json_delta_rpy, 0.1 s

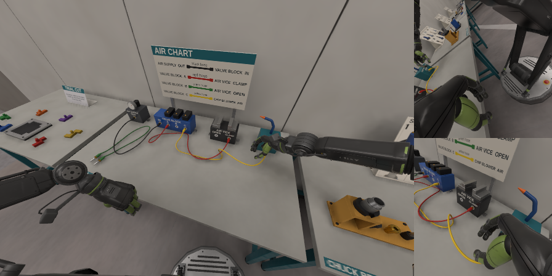R 530 -203 120, -3 42 -91, 100 8 1, 28, tips 15 25 124, 24 68 125, 7 68 125, -10 40 66, -22 39 59. L 263 302 91, 0 4 -100, 10 99 4, 28, tips 15 -25 124, 24 -68 125, 7 -68 125, -10 -41 66, -21 -40 59. Base. Camera 104 5 629, 71 4 -70, 5 -100 0

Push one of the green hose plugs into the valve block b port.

{"right": {"position": {"x": -0.3, "y": -1.1, "z": -0.1}}, "left": {"position": {"x": -0.1, "y": -0.8, "z": 0.5}}, "base": {"forward": 1.0, "left": 2.5, "turn_left": -0.1}}
